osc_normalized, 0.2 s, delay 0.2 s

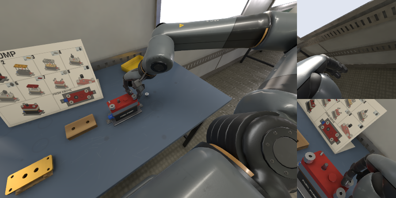R 434 -165 948, -1 0 -100, 95 31 0, 16, tips 17 24 123, 25 68 124, 6 44 74, -13 40 66. L 313 566 1011, 0 1 -100, -70 -71 -1, 96, tips 17 13 122, 29 -106 123, 6 -107 125, -18 -107 121. Base. Camera 117 -41 1285, 57 -35 -74, -52 -85 0

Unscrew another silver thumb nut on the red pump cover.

[-0.008, -0.003, 0.012, -0.002, 0.009, -0.649, 0.67, 0.000, 0.000, 0.000, 0.000, 0.000, 0.000, 0.000, 0.000, 0.000, 0.000, 0.000, 0.000, 0.000, 0.000, 0.000, 0.000, 0.000, 0.000, -1.00, 0.000, 0.000, 0.000, 0.000, 0.000, 0.000, 0.000, 0.000, 0.000, 0.000, 0.000, 0.000, 0.000, 0.000, 0.000]
